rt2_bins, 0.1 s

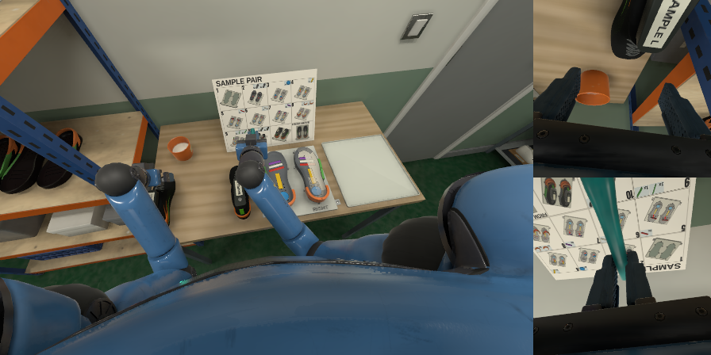R 558 -46 197, 92 -14 -36, 14 99 -4, 15. L 472 308 144, 51 12 -85, -3 99 13, 94. Base. Head -10 60. Camera 96 -12 702, 49 -9 -87, -18 -98 0

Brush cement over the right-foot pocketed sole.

0 135 146 131 128 121 137 254 128 128 128 128 128 128 0 128 128 128 128 128
